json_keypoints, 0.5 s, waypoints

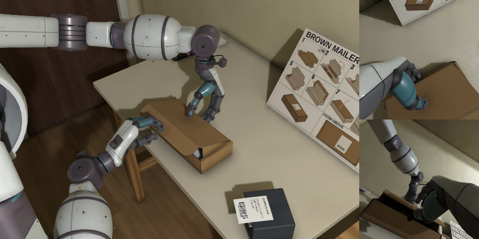R 479 -25 912, 89 1 -46, 46 -1 89, 17, tips 22 39 153, 30 77 155, 6 77 154. L 657 -32 879, -70 -9 -71, -71 1 70, 66, tips 21 -15 153, 30 -101 155, 6 -101 155. Base. Camera 49 -804 1762, 42 61 -67, 79 -61 -7
{"right": {"points": [372.8, -26.3, 967.9, 470.3, -25.3, 895.6, 487.7, -25.7, 928.8], "thumb": [21.5, 39.1, 153.1], "index": [30.1, 77.0, 154.8], "middle": [5.7, 77.0, 154.2]}, "left": {"points": [741.0, -21.3, 964.1, 626.3, -31.1, 909.5, 687.4, -32.4, 849.0], "thumb": [21.3, -14.6, 153.1], "index": [30.2, -100.8, 154.7], "middle": [5.9, -101.2, 154.5]}, "base": [0.0, 0.0, 0.000]}

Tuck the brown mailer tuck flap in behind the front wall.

{"right": {"points": [389.9, -26.6, 942.1, 495.6, -25.3, 882.2, 509.0, -25.7, 917.7], "thumb": [21.4, 39.2, 153.1], "index": [30.1, 77.3, 154.1], "middle": [5.7, 76.9, 154.2]}, "left": {"points": [740.7, -21.3, 964.0, 626.0, -31.7, 909.6, 686.6, -32.0, 849.2], "thumb": [21.4, -14.1, 153.1], "index": [30.3, -100.6, 154.7], "middle": [5.9, -100.3, 154.6]}, "base": [0.2, 0.0, 0.000]}
